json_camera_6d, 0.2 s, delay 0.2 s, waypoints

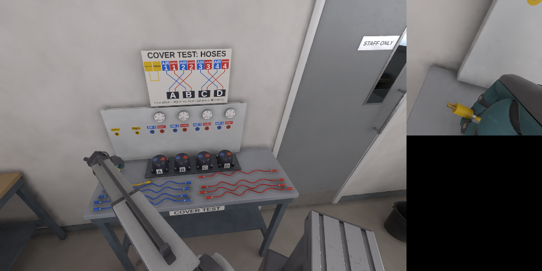R -540 204 1100, -18 76 62, 28 -57 78, 6, tips 24 45 119, 21 57 122, 4 74 123, -13 75 119, -28 76 107. Base. Head -64 35. Camera 1696, 0 -82 -58
{"arm": {"position": [-0.540, 0.204, 1.100], "rotation": [-0.944, -0.312, 0.110, 0.278, -0.566, 0.776], "gripper": 0.006, "thumb": [0.024, 0.045, 0.119], "index": [0.021, 0.057, 0.122], "middle": [0.004, 0.074, 0.123], "ring": [-0.013, 0.075, 0.119], "little": [-0.028, 0.076, 0.107]}, "base": [0.000, 0.000, 0.000], "head": [-1.123, 0.615]}

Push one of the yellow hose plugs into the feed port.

{"arm": {"position": [-0.543, 0.212, 1.127], "rotation": [-0.937, -0.330, 0.117, 0.293, -0.553, 0.780], "gripper": 0.000, "thumb": [0.025, 0.057, 0.113], "index": [0.021, 0.050, 0.120], "middle": [0.004, 0.073, 0.123], "ring": [-0.012, 0.074, 0.119], "little": [-0.027, 0.075, 0.108]}, "base": [0.000, 0.000, 0.001], "head": [-1.123, 0.615]}
